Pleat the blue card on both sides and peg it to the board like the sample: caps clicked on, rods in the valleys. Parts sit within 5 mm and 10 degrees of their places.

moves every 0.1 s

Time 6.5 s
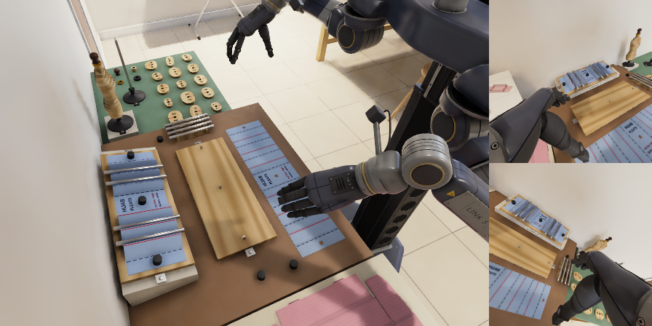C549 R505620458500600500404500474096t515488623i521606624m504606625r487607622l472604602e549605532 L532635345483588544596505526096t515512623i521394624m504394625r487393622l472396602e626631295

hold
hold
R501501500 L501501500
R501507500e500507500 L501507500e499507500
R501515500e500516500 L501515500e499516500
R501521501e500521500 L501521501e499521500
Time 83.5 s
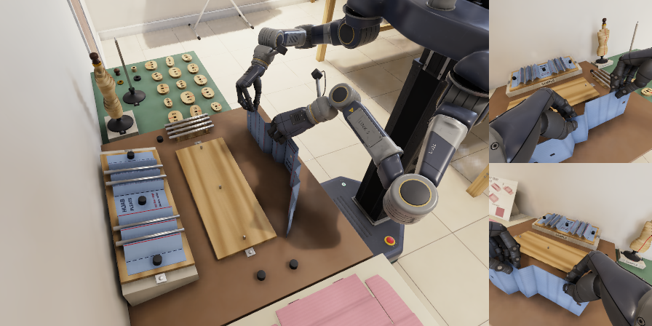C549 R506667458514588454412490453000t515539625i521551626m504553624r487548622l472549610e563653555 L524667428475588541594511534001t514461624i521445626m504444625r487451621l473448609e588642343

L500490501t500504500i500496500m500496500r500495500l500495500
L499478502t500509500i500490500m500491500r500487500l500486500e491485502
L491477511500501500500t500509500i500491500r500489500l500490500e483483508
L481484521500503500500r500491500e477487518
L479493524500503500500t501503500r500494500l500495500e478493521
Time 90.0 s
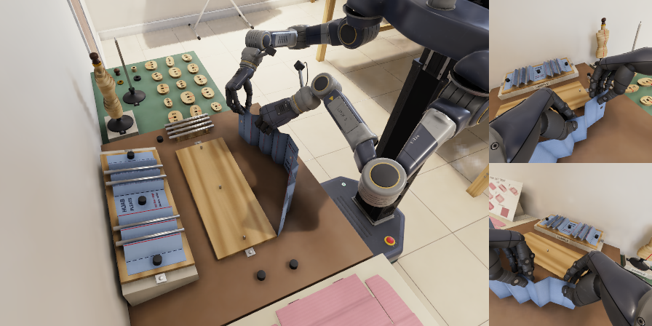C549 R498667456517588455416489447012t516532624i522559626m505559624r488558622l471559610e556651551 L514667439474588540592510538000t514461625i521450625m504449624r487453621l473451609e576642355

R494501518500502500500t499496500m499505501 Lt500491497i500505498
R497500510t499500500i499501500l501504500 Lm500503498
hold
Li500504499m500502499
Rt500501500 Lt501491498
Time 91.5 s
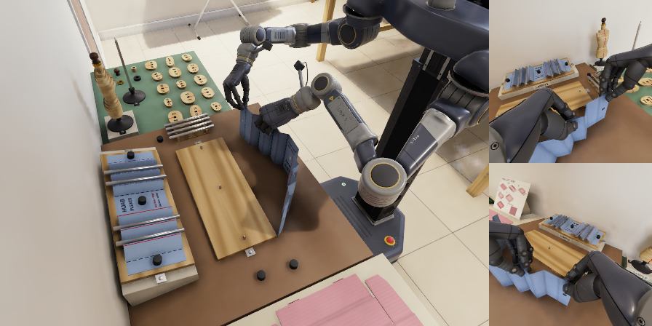C549 R497666460521588457421489440000t515538625i521553626m504554625r487551622l473553610e557650553 L514667439474588540592510538000t514462624i521451625m504448624r487453621l473451609e576642355

Rt500502499i500496499m500501500r500497500l500497499
Rt501507498i500494498m500501500r500496500l500496500
Rt501510497i500493498m500500499l500497500
Rt501510497
Ri499493497
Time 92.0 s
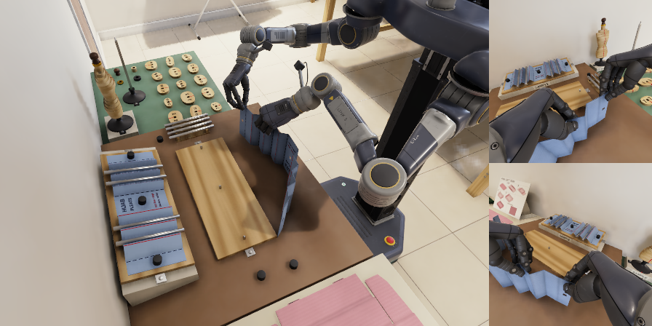C549 R497666460521588457421489440000t515540624i522552626m504553624r487547622l473550610e557650553 L514667439474588540592510538000t515462625i522450625m504448624r487453621l473451609e576642355

hold
Rt501508498
R502498499
hold
hold
hold
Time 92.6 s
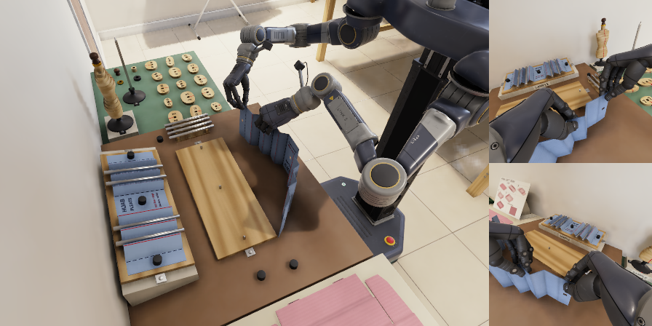C549 R497666460521588457421490440000t515540624i521553626m504553624r487547622l473550609e557650553 L514667439474588540592510538000t515462625i522450625m504448624r487453621l473451609e576642355

Lt501496499i500501500m500502500
L501499500t500501500i500499500m500501500
L501498500t500502500i500499500m500499500r500498500l500498500
L501496500t500503500i500498501m500497500r500497500l500497500
L500486501t500503500i500496501m500495500r500495500l499496500e495490501
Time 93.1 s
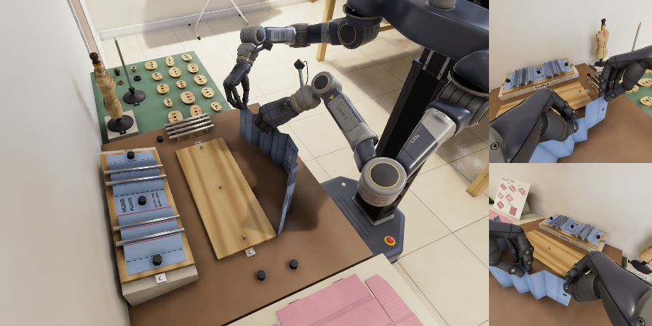C549 R497666460521588457421490440000t515540624i521553626m504553624r487547622l473550609e557650553 L514666439474588540592510538003t515465625i522448626m504446624r487451621l473449609e576642355

L497477504t500507499i500489500m500491500r500492500l499489501e491484504
L488478513500499500500t501510499i499485500m500490500r500488500l499488500e485485514
L480485522500498500500t501507500i499489500m500493501r501491500l500490500e480488526
L480494523t500502500i500495499m500496501r500491500l500492500e483493525
L485501518t500498500e489497519
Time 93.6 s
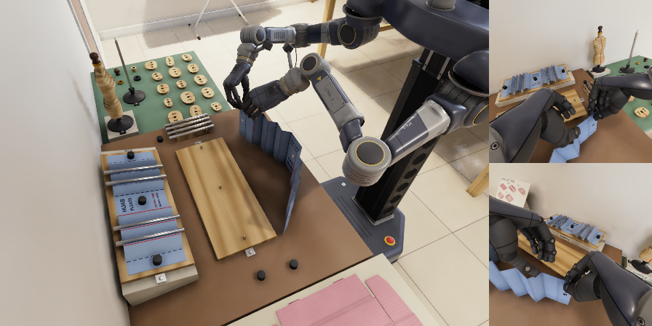C549 R497666460521588457421490440000t515540624i521552626m504554624r487547622l473550609e557650553 L506658448474588539591510539023t515474624i521435625m504435625r488437621l472434609e568635365

L492501508500499501500
L499499501
hold
hold
Rm500498499 L501500500
hold
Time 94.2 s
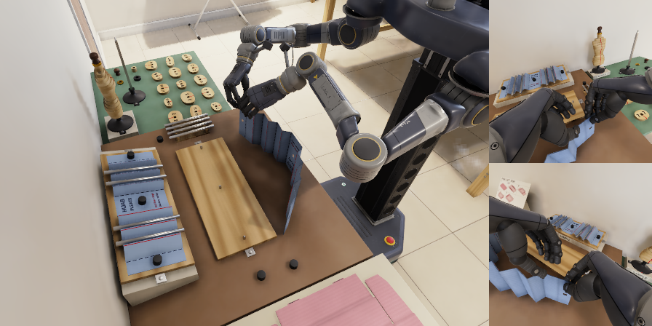C549 R497666460521588457421490440000t515540624i521552626m504554624r487547622l473550609e557650553 L504658449472588539591511540022t515472624i521435625m504435625r487434621l472433609e567634367

hold
hold
Rt502516494i499488496m501495498 L504506501500494500500t500495500i500504500m500504500r500504500l500506500
Rt504527487i498482492m501492496 L506513503500489500500
Rt505534481i498478489m501490495 L505516502500490500500t500495500m500505500r500504500l501506500
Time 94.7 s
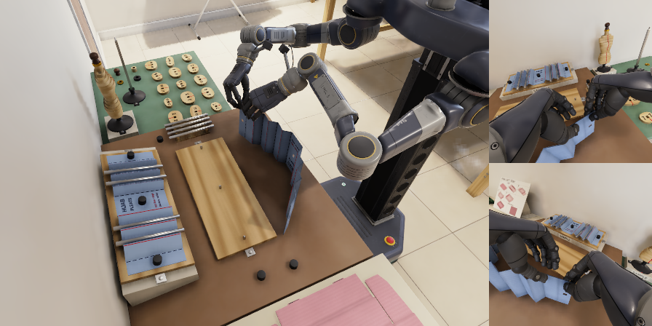C549 R497666460521588457421490440000t515542624i522551626m505553624r487547622l473550609e557650553 L505662450469588536586511549014t515468624i521438625m504438625r487438621l472438609e566636370

Ri497478489 L503516501500493500500t500496500i500504500m500505500r500504500l501506500
Ri497477489m500489495 L502510500t500496500m500505500r500504500l500505500
Rt505532482 L502504499t500496500i500504500m500505500r500504500l500505500
Rm500489494 Lt500496500i500504500m500505500r500504500l500505500
L501500499t500496500i500504500m500505500r500504500
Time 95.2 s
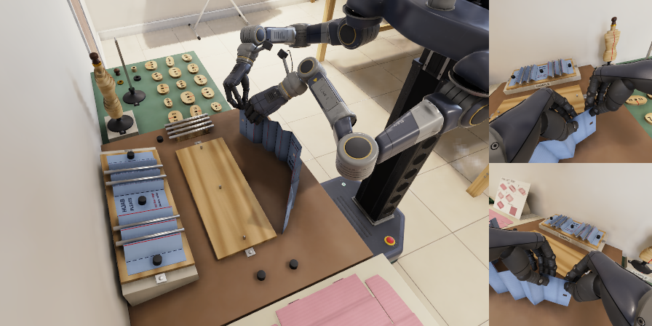C549 R497666460521588457421489440000t515542623i521552626m504553625r487547622l473550609e557650553 L505666450467588534584511553002t515462624i521443625m504446625r487444621l473446609e566639372

Lt500496500i500504500m500504500r500504500
R501500499500499500500 L501500499500501500500i500505500m500503500r500505500
R499500498500493500500 L500500499500504500500t499501500i500505500m500501500
R496500496500487500500 L499500499500507500500t501486495i499506497m500503498r500505500l500503500e503497491
R495500494500484500500 L498501498501507500500t503471487i498512494m500507496
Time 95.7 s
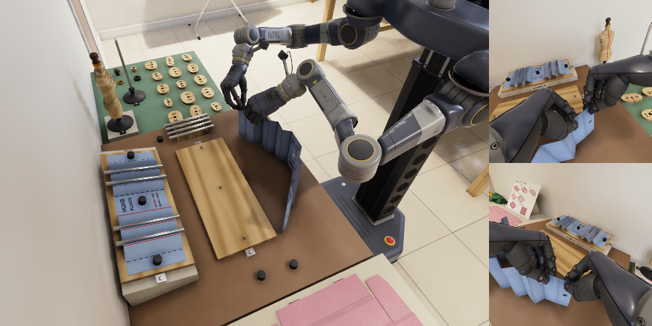C549 R496667459527588460430490430000t515542623i521552626m505553624r487547622l473550609e554650551 L505667450470588537588510547000t516460624i521446626m504450625r487451622l473449609e566638370

R495500494500482500500 L498501497501505500500t505462479i498518490m501509495
R496500494500481500500 L498500498500504500500t504465480m501509495
R496500494500482500500 L498500498500504501500t504466481i499521490m501510495l500501500
R497500493500482500500 Lt503467482
R498500493500481501500e478490482 L500499499500501500500
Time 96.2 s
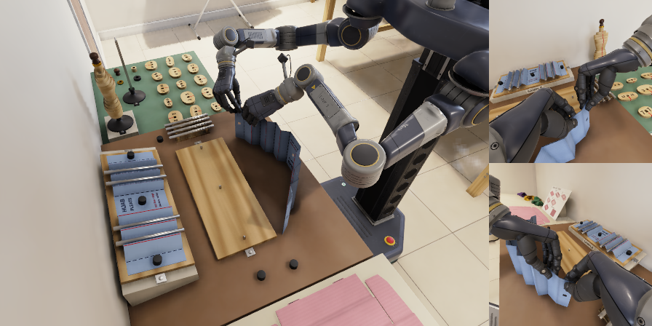C549 R493667457539588472458489410000t515542624i521552626m505553624r487547622l473550609e542648542 L503667449472588539590511542000t516457624i521445626m504450625r487452621l473451609e568639367

R498500493500481501500e478488481 L500499499
R499500494500481500500 L500499499500499500500
R500499494500482500500
R500499493500482501500 L501499500500499500500
R500500493500481501500 L501499499500498500500
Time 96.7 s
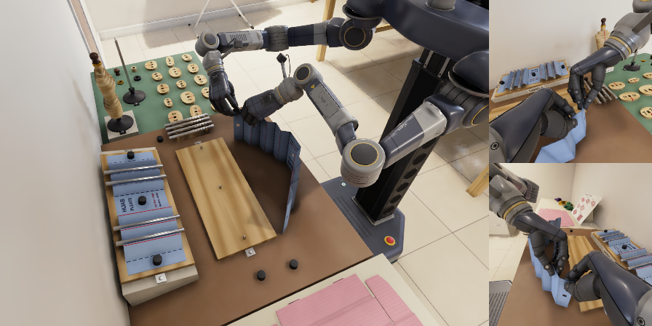C549 R492667454546588487493489401000t515542624i521552626m505553624r487547622l473550609e531642530 L503667448471588538590511543000t516457624i521445626m504450625r487452621l473451609e568639367

R501500493501481500500
R501500493501482500500 L500499500501499500500
R501499493500482500500 L500499500501498500500
R502499494500481500500e488485469 L501499500
R503500494500481501500e488484468 L501499499500499500500
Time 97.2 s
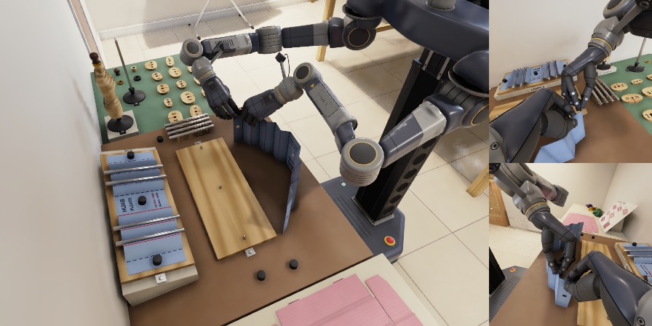C549 R492667451548588504529489405000t515542624i521552626m505553624r487547622l473550609e522635514 L503667448470588537588510546000t516457624i521445626m504450625r487452621l473451609e567639368

R503500493501482501500 L501500499500498500500
R503500493501483500500 L500500499500498500500
R502500495500487500500t506532483i498476488m500489494e495483474 L500499499500498500500
R501500497500494501500e496482488 L500499499500497501500
R500499500501504501500 L500499500500497501500
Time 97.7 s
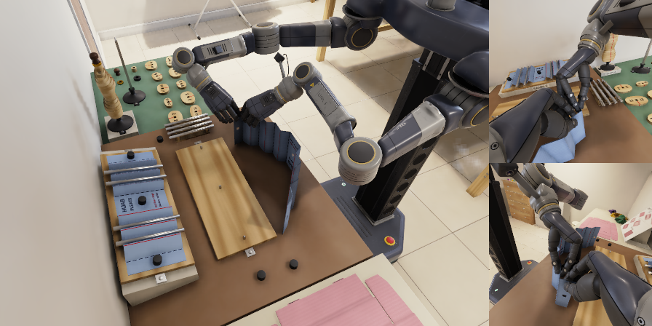C549 R492667449546588514549489413000t515542624i521551626m503553624r487547622l473550609e519627501 L502667447468588536586511550000t516457624i521445626m504450625r487452621l473451609e567639370

R500499503501512500500 L501499500500498500500t502468482m501510494
R500500504500517500500 L501499500500499500500
R499500504500518501500 L500499499500498500500
R500500504500519500500 L501499499500498500500
R500500504500519500500e511507531 L501499498500498500500
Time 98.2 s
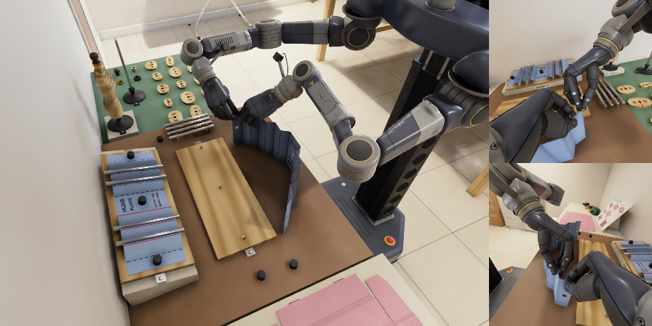C549 R491667451548588499518489402000t515542624i521551626m503553624r487547622l473550609e522631516 L502667447467588534584511553000t516457624i521445625m504449625r487452621l473451609e566639371

R501499504500519500500e511504530
R501500504500519500500 L501499499500498500500
R501500504500518501500
R501499504500518501500 L500499499500498500500
R502499504500519500500 L500499498500498500500
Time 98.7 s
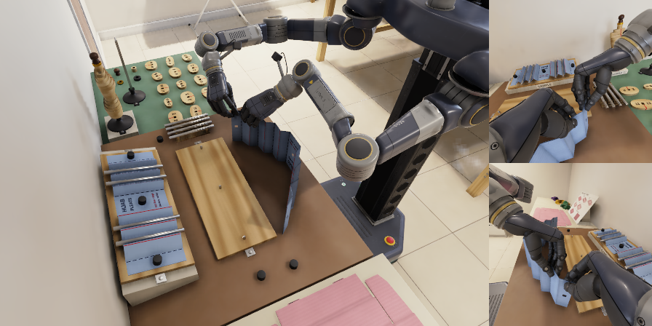C549 R491667453545588482482489402000t515542624i521551626m503553624r487547622l473550609e530634532 L501667447466588533582510556000t516457624i521446625m504449625r487452621l473451609e566639372

R502500504500517500500 L501499499500498500500
R502500502500510500500 L501499499
Re503499504
Lm501512494
Rt506532483m502488493
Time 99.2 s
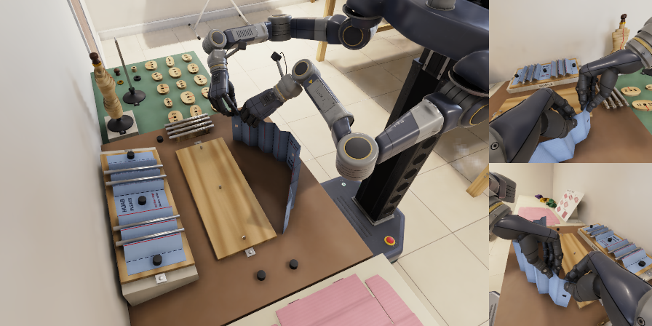C549 R491667453542588477470489405000t515542624i521551626m503553624r487547622l473550609e534635539 L501667447466588533581510557000t516457624i521446625m506448625r487452621l473451609e566639372

hold
hold
Lt502468483m498513493
Rt505529486i498479490m499489494 Lt501476488i499515493m498511494
Rt504522490i498483492m499491495 Lt500491497i500505498m499504498
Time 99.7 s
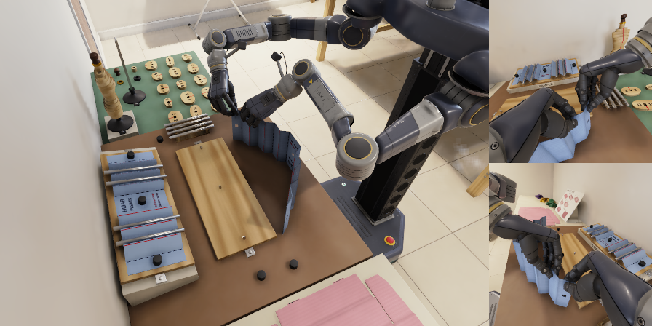C549 R491667453542588477470489405000t515542624i521551626m504553624r487547622l473550609e534635539 L501667447466588533581510557000t516458624i522446625m506448625r487452621l473451609e566639372

Rt503517493i499486494m500492496 L501498500t500501500i499499500m499499500r500499500l500499500
Rt503514495i498488495m501493496 Lt500502500i499498500m502498500r500497500l500497500
Rt502512496i496489496 L502495499t500502499i500497500m501497500r500496500l500496500
Rt502511497i497490496m500494497 L504485497t500503499i500496500m501496500r500495500l500495500e498491499
Rt502510497i499491497m500495498 L508476494499500500500t500511500i500489500m500491500r500485500l500485500e498486495
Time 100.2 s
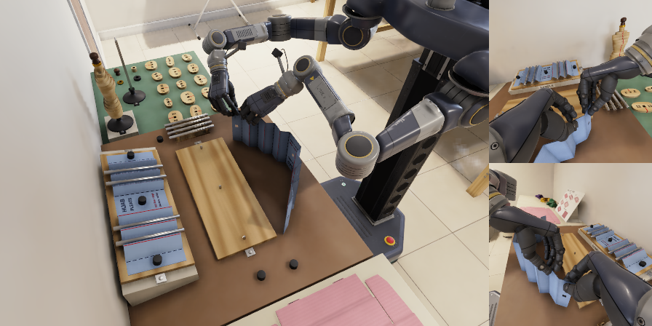C549 R491667453542588477470489405000t515540625i521551626m504552624r487547622l473550609e534635539 L502663446466588532581511557004t516462623i522442625m507444626r487447621l473446609e565637372

Rt502510497m500496498 L517480487495503497500i499492500m498490500r500486500e501487489
Rt502509497i499492497m500497498 L526489481491507494500t499508501r500491500l500491500e505489483
L531495477489509493500m498497500r500496500l500496500e508490479
Ri499493497 L533498475488509493500m498499500e509490479
Rt501508497 L533500474488509493500e511491477
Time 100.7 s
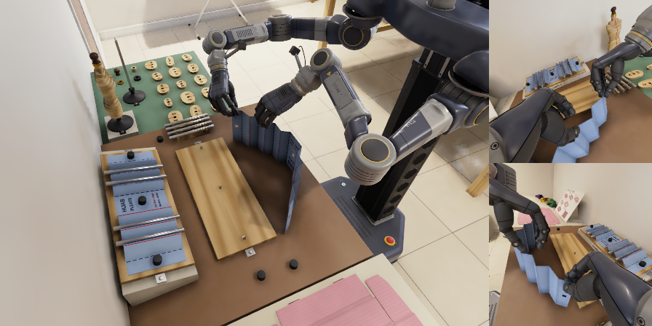C549 R491667453542588477470489405000t515540625i522551626m504553624r487547622l473550609e534636539 L517659434479596519589511544022t515472625i521435625m504435626r487434621l473433609e568630363

L533500475488509492500e511491479
L534499476488509492500e511491480
Rm500497499 L533500476489509493500e512491482
L527502480490507494500
L521504485492506495500
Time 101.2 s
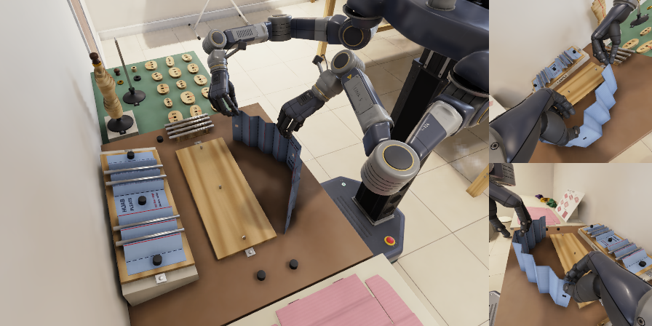C549 R491667453542588477470489405000t515539624i522551626m504552624r487547622l473550609e534636539 L534660421493600501596507527022t515472625i521435625m504435626r487434621l473433609e574626352

L512503492
L504501497499501499500
hold
hold
hold
hold
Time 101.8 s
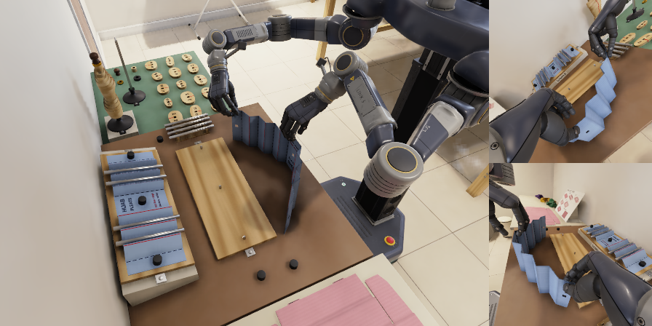C549 R491667453542588477470489405000t515539624i522551626m504552624r487547622l473550609e534636539 L536660420495600499597505525022t515472625i521435625m504435626r487434621l473433609e576626351

L502506500t500494500i500505500m500506500r500504500l500505500
L503513501
L502516501500499500500t500494500i500505500m500506500r500504500l500505500
L501515500t500495500i500505500m500506500r500505500l500505500
L501510500500500500500t500495500i500505500m500506500l500505500
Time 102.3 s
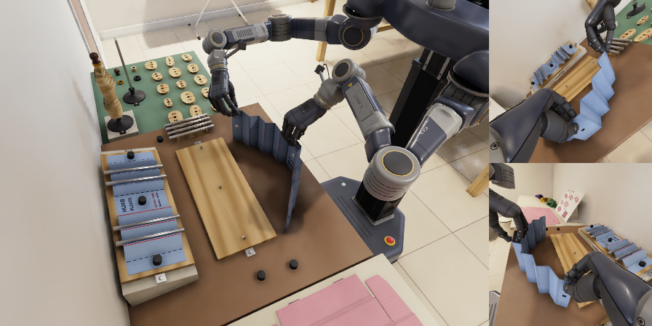C549 R491667453542588477470489405000t515539624i522551626m504552624r487547622l473550609e534636539 L536667420495600499596505526009t515465625i521441626m504442626r487439621l473439610e576629351

L502505499t500495500i500505500m500506500r500505500l500506500
Lt500495500i500506500m500506500r500505500l500506500
Lt500495500i500506500r500505500
Lt501494498i500503499m500502499r500509500l500506500
Lt501486494i500506496m501503497
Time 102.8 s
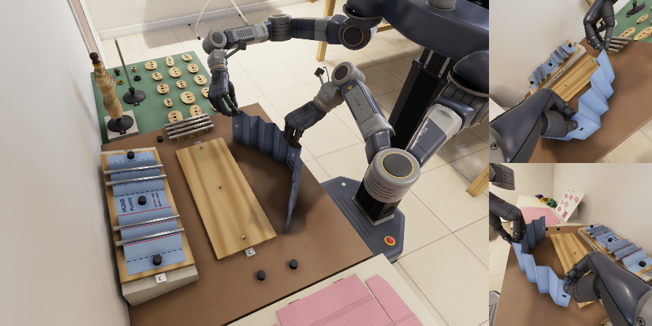C549 R491667453542588477470489405000t515539624i522551626m504552624r487547622l473550609e534636539 L536668420495600499597505526000t515461625i521447627m504448626r487447622l473447610e576630351

Lt502479490i499510494m501505496
Lr501503499
Lt502480492i499512495m500506498r501504498l500501500
Lm500507497
Li500514495r501503499
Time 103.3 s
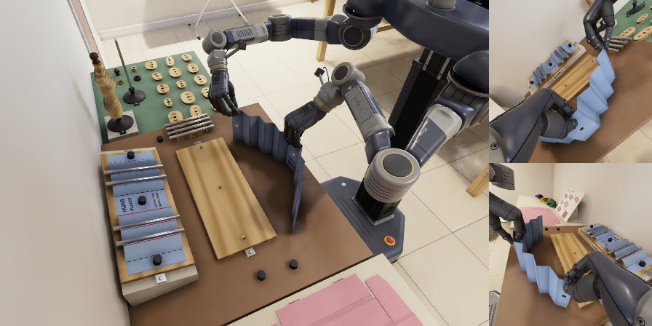C549 R491667453542588477470489405000t515539624i522551626m504552624r487547622l473550609e534636539 L536668420495600499597505526000t516458624i521446626m504449625r487452621l473451610e576630351

hold
Rt501505499i499495499m500498499 Lt502475489i498516493m501507497
R501498499t500502500i500499500m500499500 Lt503467482i497520490m501509495r501504498
Rt500499500i500501500m500501500r500501500l500501500 Lt503466481i498521490
R501498500t500498500i500504501m500502500r500503500l500503500 Li500522489m501510495
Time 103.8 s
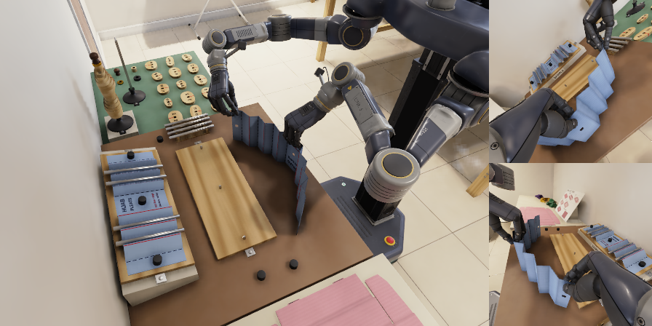C549 R491667453542588477470489405000t515538625i522552626m504553625r487547622l473550609e534635539 L536668420495600499597505526000t516458624i520446626m504450625r488453621l473451610e576630351

R502494500t500497500i500504500m500504500r500504500l500504500
R502479500t500496500i500507500m500505500r500506500l500505500
R503466502500502500500t500488499i500516499m500513500r500517500l500517500e497481503
R507463508500505500500i500515499m500512501l500514500 Le500496499
R513467515500510500500t500492500m500509501r500510499l500509500 L501497500
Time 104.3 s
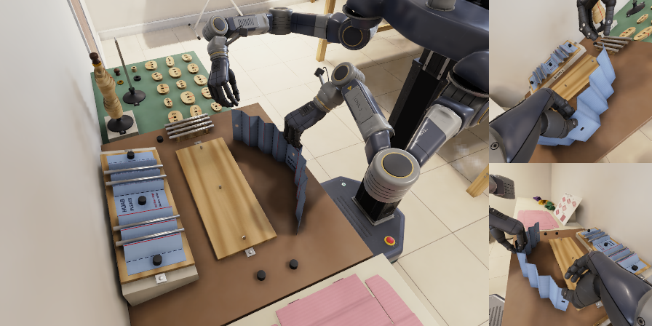C549 R492655455541588476467490406022t515528624i522565626m504565625r487563622l473565610e535629542 L536668420495600499597505526000t517458624i521446626m506449625r488453621l473451610e576629351

R518476521501514500500r500507500l500507500 L501486500
R520483525501517499500m500502500 L502475500499500501500
R521486526500518499500i499500500e537493532 L502471500497500506500e495474503
R522486526500518499500 L502472500496500511500e497462502
R523486527501518499500 L501475499494499515500e497461503
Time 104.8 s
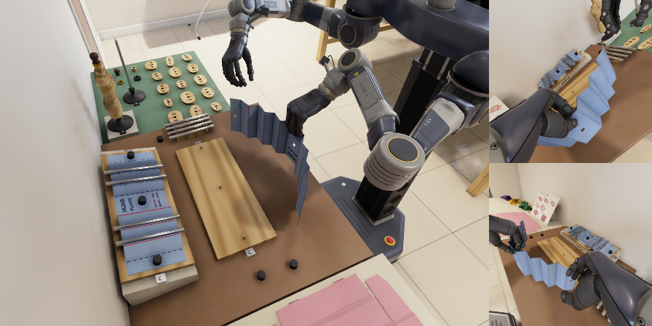C549 R502645468533588464439491421030t515524625i521569626m504569625r487570622l473572610e554624559 L536656420486599495596515525000t517458624i521446626m506449625r488453621l473451610e574618352

R523487526501517499500 L498478496493499516500e499464504
R522487526501517499500 L492483492493499516500e501476502
R521486526501518499500 L487489488494499517500e503487500
R522487526501518499500 L484493485494499517500e505491495
R522486524501516499500e543498508 L483495484493500516500e504495497
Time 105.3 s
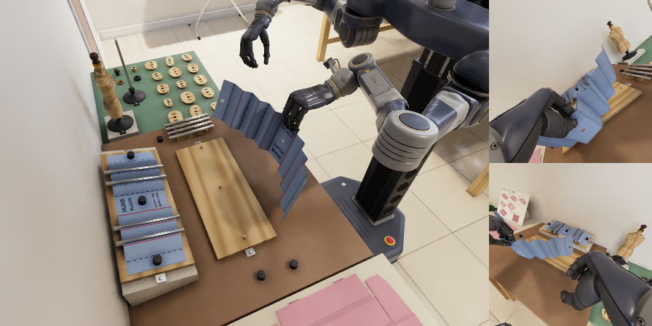C549 R514638483520588457415493447030t515524625i521569626m504570625r487570622l473572610e581618569 L529648415456588482585547523000t517458624i521446626m506450625r488453621l473451610e575606352

R519488521501514499500e532507504 L485496486494499514500e503495496
R514492516501511499500e516523501 L488498489496499510500
R508496509500506499500e502520498 L494499494498500506500
Re498508499 L499499498
hold
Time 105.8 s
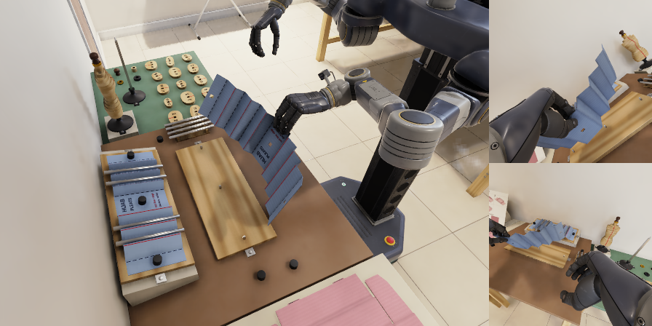C549 R519634490513588454407494462030t515524625i521569626m504570625r487570622l473572610e590625570 L523646410443579477576561520000t517457624i521446626m506450625r488453621l473451610e576604351

hold
hold
L499500499t501467482
L489507497498501502500
L478516494496502505500
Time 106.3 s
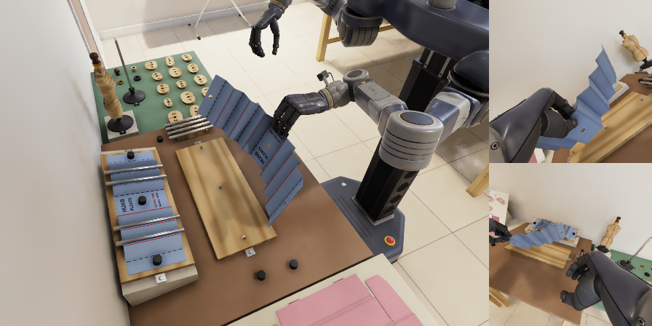C549 R519634490514588454408495462030t515524625i521569626m504570625r487570622l473572610e590625570 L521648410442578476576562519000t517458624i521446626m506450625r488453621l473451610e576605351

R501499499 L470522492494502507500e495510503
L465524491494503508500e494510506
L464525491494503508500e494512504
L464525491494503508500e493517506
L464525491493504509500e492517508
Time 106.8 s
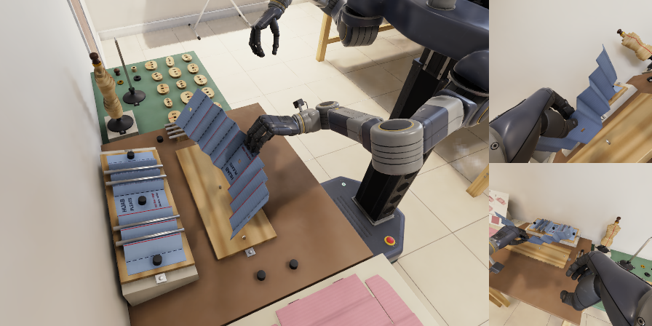C549 R519634490514588454408495462030t515524625i521569626m504570625r487570622l473572610e589625570 L501661405431566471567574507000t517458624i521446626m506450625r488453621l473451610e573612354

L465524491494504509500e492517509
L470521492495503507500
L478516494496502505500
L489508497498501503500
hold
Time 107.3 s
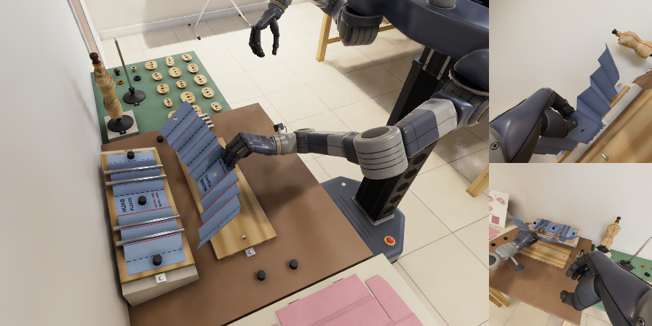C549 R519634490514588454408495462030t515524625i521569626m504570625r487570622l473572610e590625570 L486670401422555469558581497000t517458624i521446626m506450625r488453621l473451610e570620358

L501499499
hold
hold
hold
hold
L501510499
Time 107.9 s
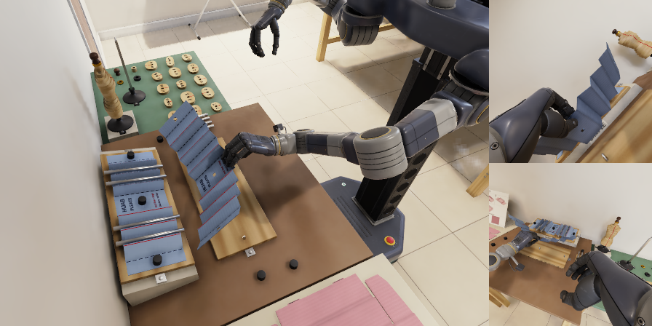C549 R519634490514588454408495462030t515524625i521569626m504570625r487570622l473572610e590625570 L486671401422554469558581497000t517458624i521446626m506450625r488453621l473451610e570620358

L501520500
L505524502e502527501
L509523503
L510521502
L510518503
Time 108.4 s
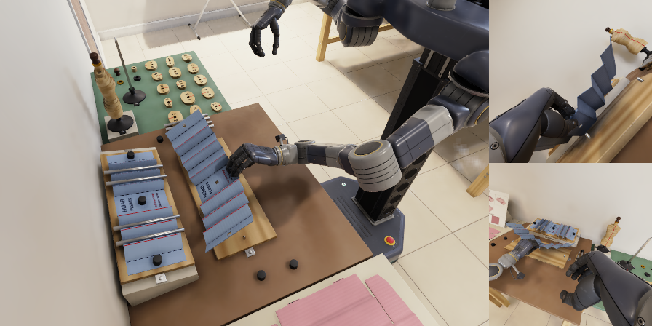C549 R519634490514588454408495462030t515524625i521569626m504570625r487570622l473572610e589625570 L489683402422554469558581497000t517458624i521446626m506450625r488453621l473451610e571631359

L508517503
L506515502
L504509501e502510501
hold
hold
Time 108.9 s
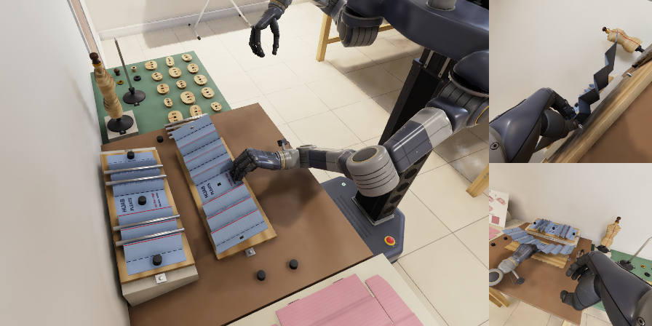C549 R519634490514588454408495462030t515524625i521569626m504570625r487570622l473572610e589625570 L491689403422554469558582497000t517459624i521447625m506449625r488455620l473451610e571637360

hold
Lt500465481r500501500
L501500500500500499500
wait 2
L501500500500500499500
L502501500499499499500
L502503500
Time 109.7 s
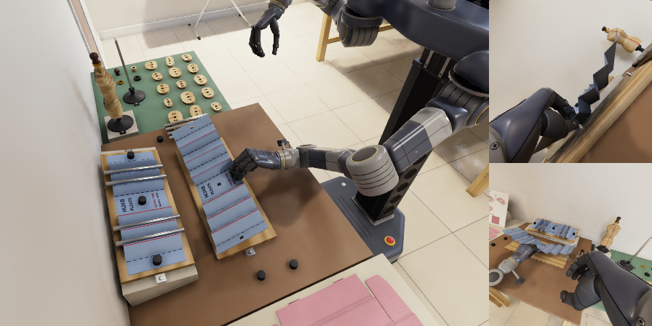C549 R519634490514588454408495462030t515524625i521569626m504570625r487570622l473572610e589625570 L491689403422554467558582497000t517459624i521447625m506449625r488455621l473451610e571637361

L502505500
L503507500
L503509500
hold
hold
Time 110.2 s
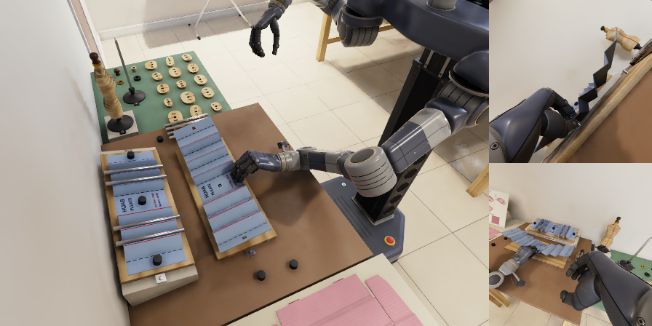C549 R519634490514588454408495462030t515524625i521569626m504570625r487570622l473572610e589625570 L491691404422553467557582496000t517459625i521446626m506448625r488455621l473451610e571640362

hold
Lt499473487i498517493m499509496
Lt499490497i499506498m500503499r500501500
L501502499t500501500i501499500m501499500r500499500l500499500
Lt501502500i501498500m501498500r500498500l500497500
Lt500502499i501497500m501496500r500496500l500496500
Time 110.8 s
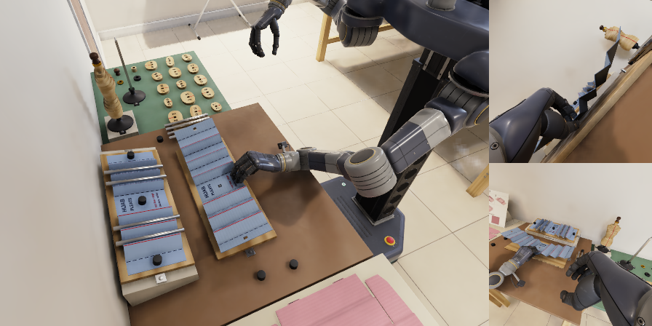C549 R519634490514588454408495462030t515524625i521569626m504570625r487570622l473572610e589625570 L491692404423554467558581497002t517463625i521444626m506447625r488453621l473449610e571640362

Lt500503499i500496500m500495500r500495500l500495500
Lt498505499i500494499m500493500r500488501l500492500
Lt498504500m499495500r500489500l500493500
Lt498502500i500499500m499497500r500492500l500494500
Lm499499500l499495500
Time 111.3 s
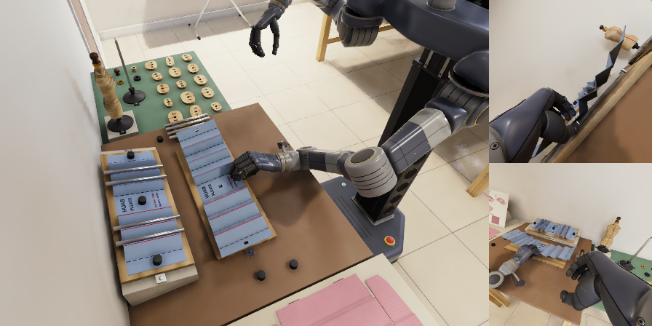C549 R519634490514588454408495462030t515524625i521569626m504570625r487570622l473572610e589625570 L491692404423554467558581497012t516467624i521439625m505440625r488440621l473439610e571639361

L503499500m499500500
L510498503r500499500
L517497507
L521496508e501500499
L520493508501500499500e500496498
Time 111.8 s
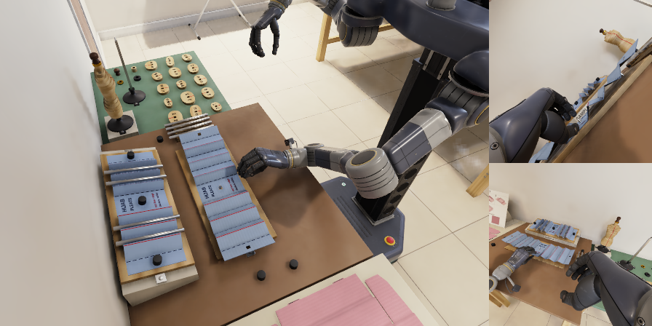C549 R519634490514588454408495462030t515524625i521569626m504570625r487570622l473572610e589625570 L499691407423555467559581497012t515467624i521440625m504440625r488439621l472437610e572640361

L516485506502500495500e501489493
L511477504504500490500e503482487
L509471502506500487500e504474484
L508468502506500486500
L507471503505500488500
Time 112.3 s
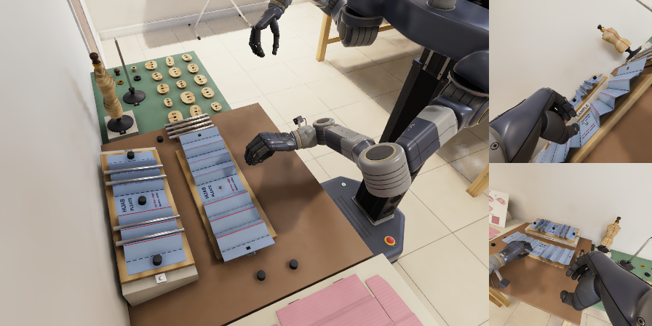C549 R519634490514588454408495462030t515524625i521569626m504570625r487570622l473572610e589625570 L504677409436572473574567503012t515467624i521440625m504440625r488439621l472437610e574629354

L506478502504500491500
L503488501502500495500
L501496500
L501499500
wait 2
Lt500501501i500497501m500499500
Lt500510503i500486503m500492502r500504498l501501499
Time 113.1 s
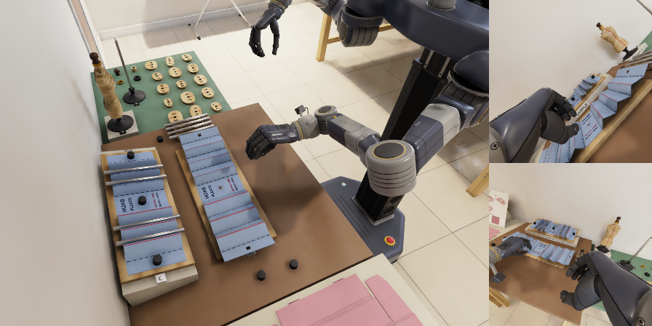C549 R519634490514588454408495462030t515524625i521569626m504570625r487570622l473572610e589625570 L505673410441577475578562505013t515467624i521439626m504440625r488439621l472437610e575625352

Lt499526502i501473502m500477503r501517484l504512493
Lt500537499i502466499m501467502r502523464l507524478
Lt500534496i502469496m502468499r502515454l506523460
Lm502475496r501502467l502510461
Lm501487497r500496484l499500475
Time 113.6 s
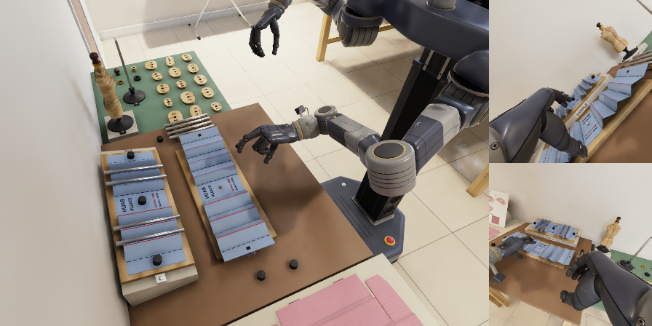C549 R519634490514588454408495462030t515524625i521569626m504570625r487570622l473572610e589625570 L505673410441577475578562505096t515509624i524397625m506400627r490461573l479463570e575625352

Lr500499495l500498493
Lr500500496l501500498
Ri500501500 Lm500499500r500500498l501500498
Rt500495501i501507501m500503501r500498499 Lr500500498l500500498
Rt500484502i501518502m501512502r501486492l501495499
